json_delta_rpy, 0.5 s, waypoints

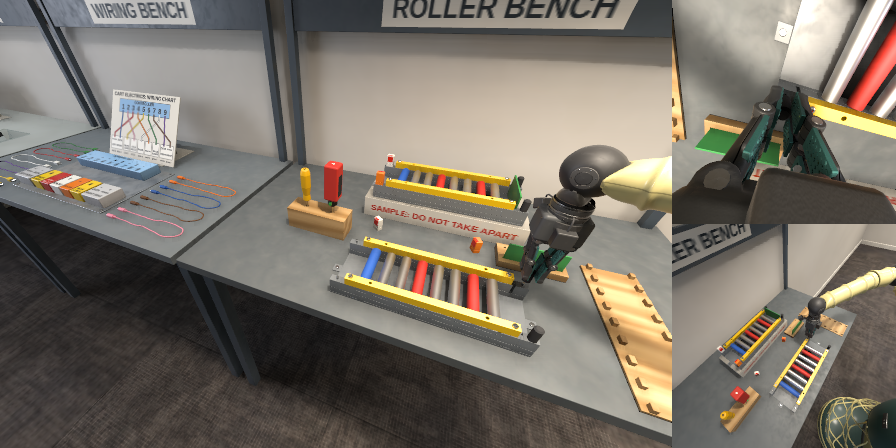R 645 -292 101, -1 0 -100, 13 99 0, 13. Base. Camera 134 21 541, 77 20 -61, 25 -97 0

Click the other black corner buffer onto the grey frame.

{"arm": {"position": {"x": -0.2, "y": 0.3, "z": -21.5}, "grip": 0.00}}
